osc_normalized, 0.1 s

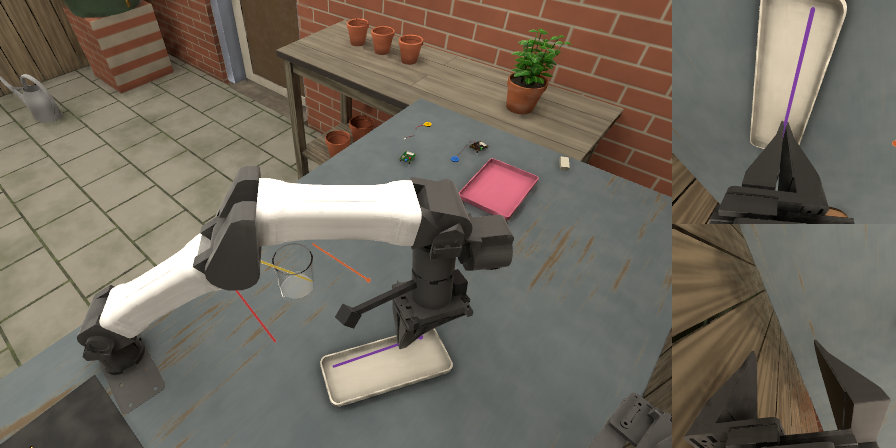R 398 -296 940, -1 1 -100, 1 100 1, 75. L 414 6 863, -6 -17 -98, 38 91 -18, 3. Camera 155 -178 1452, 42 55 -72, 78 -63 -3

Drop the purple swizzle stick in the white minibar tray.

[0.000, 0.000, 0.000, 0.000, 0.000, 0.000, -1.00, -0.007, 0.004, -0.051, 0.007, 0.010, -0.001, 1.00]
